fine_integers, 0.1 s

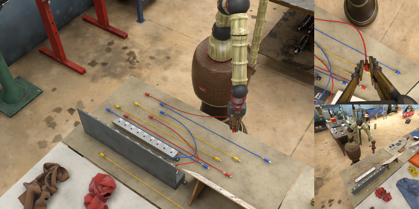R 381 367 134, 3 3 -100, -62 79 1, 17. Base. Camera 1509 977 1792, -44 -48 -76, -69 72 -6
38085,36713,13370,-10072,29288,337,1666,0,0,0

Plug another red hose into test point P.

40165,34105,14118,-4955,30938,16,0,1,6,2
